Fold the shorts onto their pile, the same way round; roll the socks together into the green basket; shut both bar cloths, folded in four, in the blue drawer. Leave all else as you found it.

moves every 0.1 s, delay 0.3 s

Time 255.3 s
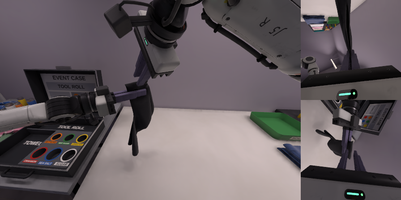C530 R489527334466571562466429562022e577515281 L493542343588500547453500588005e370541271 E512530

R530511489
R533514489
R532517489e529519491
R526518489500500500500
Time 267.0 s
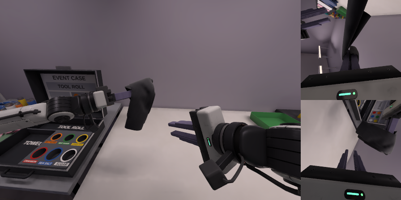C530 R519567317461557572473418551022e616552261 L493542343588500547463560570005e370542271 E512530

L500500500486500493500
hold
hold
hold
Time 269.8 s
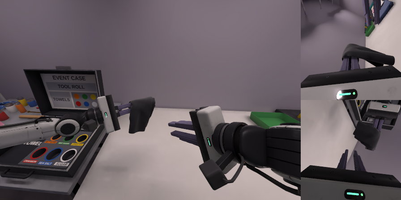C530 R519567317461557572473418551022e616552261 L495557342588500547527583450005e371546273 E512530

L502508499484500492500
L502508499484500492500
L502508499484500491500
L502508499484500491500
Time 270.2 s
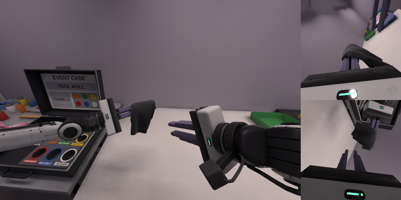C530 R519567317461557572473418551022e616552261 L495560342588500547535567434005e371548273 E512530

L502508499484500491500
L502508499484500492500
L502508498484500492500
L502508498483500491500
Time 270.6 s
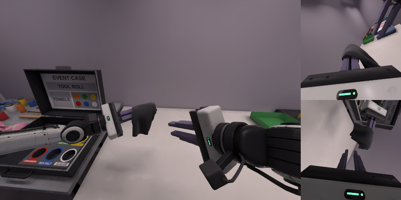C530 R519567317461557572473418551022e616552261 L496564341588500547543544421005e372549274 E512530

L503509498484500491500e501501503
L503509499484500492500
R500500500 L503508499484500492500
L502508498484500491500
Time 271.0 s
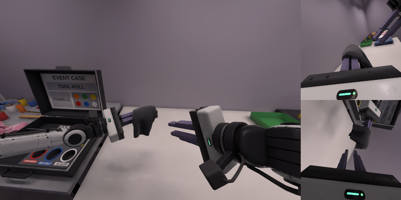C530 R519567317461557572473418551022e616552261 L497567341588500547547517413005e373551275 E512530

L502508498484500491500
L503508499484500492500
L504507499487500493500e501514498
L503505499489500494500e502527492
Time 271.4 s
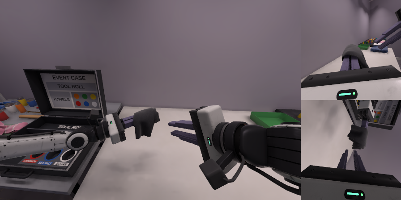C530 R519567317461557572473418551022e616551261 L498571340588500547547486413005e374552276 E512530

L502505499490500495500e501534487
L501506499489500494500e503533487
L501507499487500492500e505529487
L503507498485500491500e505523490
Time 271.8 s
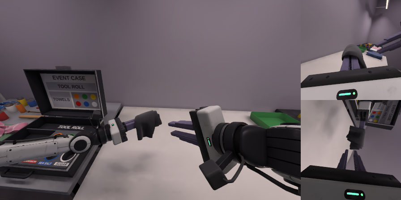C530 R519567317461557572473418551022e616552261 L500574339588500547545467417005e374559275 E512530

L503508498484500491500e506518493
L503508498484500491500e506514495
L504508498484500491500e504511496
L504508499484500492500
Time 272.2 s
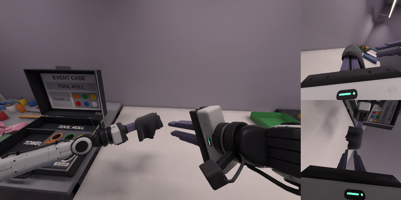C530 R519567317461557572473418551022e616552261 L501577339588500547540447425005e376572270 E512530

L504509498484500492500
L504509498484500491500
L504509498483500491500
L504508498484500492500
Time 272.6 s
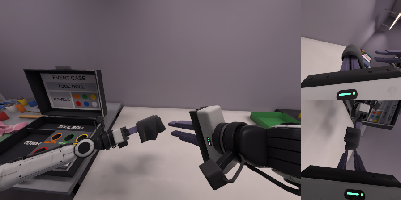C530 R519567317461557572473418551022e616552261 L502580338588500547531426441005e378577268 E512530

L504508498484500492500
L504508497484500491500
L504508497484500491500
L504509498484500492500
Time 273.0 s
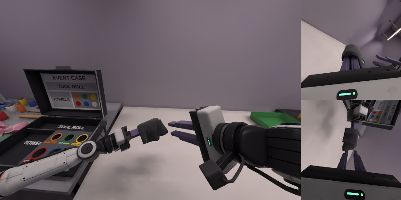C530 R519567317461557572473418551022e616552261 L505585337588500547519409464005e380582267 E512530

L504508498484500492500
L505508497484500491500
L505508497484500491500
L503506498488500494500
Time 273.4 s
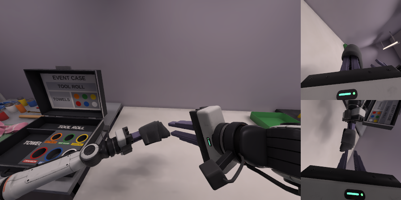C530 R519567317461557572473418551022e616552261 L506588336588500547508402484005e382585266 E512530

hold
hold
L500500500499500500500
hold
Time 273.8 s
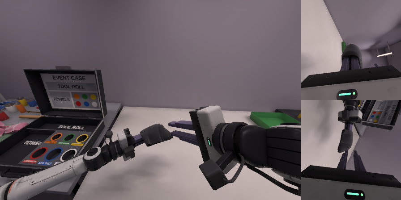C530 R519567317461557572473418551022e616552261 L508591335588500547496400506005e384588264 E512530

hold
hold
hold
hold
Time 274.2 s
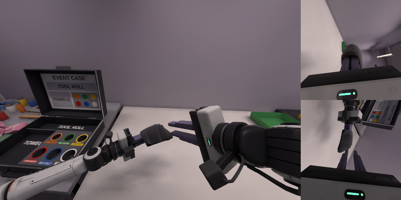C530 R519567317461557572473418551022e616552261 L508591335588500547496400508005e384588265 E512530

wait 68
R508498498497499502517 L500496500507500503500
R516495497495498505500 L500493500513501507500
R519493496494497506500 L501492500515501508500
R519494496494497506500 L501492500516501508500
R519494497494497505500 L500493500516501508500
R518494497494497505500 L500493500516502508500
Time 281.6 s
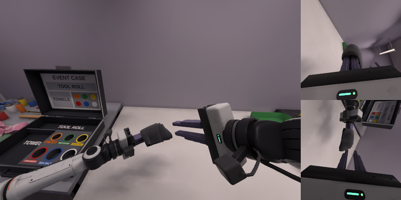C530 R524565316456560567476420555022e622551253 L508589335589500546505400492005e383586267 E512530

R518494498494497506500 L500492500516502508500
R519494498493497506500 L500492500516501508500
R519494497493497506500 L501493499516501508500
R517494497493497507500 L501493499516501508500
